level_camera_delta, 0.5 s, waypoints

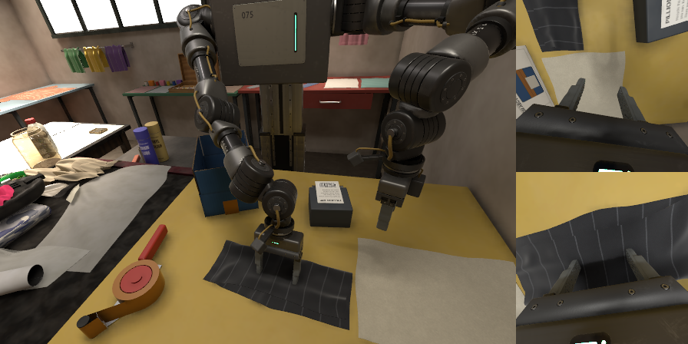R 3 549 372, -9 97 -23, -93 0 37, 84. L 255 394 398, 0 100 1, 59 -1 81, 60. Base. Camera 1366, -4 54 84, 100 8 0

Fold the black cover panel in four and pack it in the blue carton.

R500504499500500500500 L500500500 B500500500
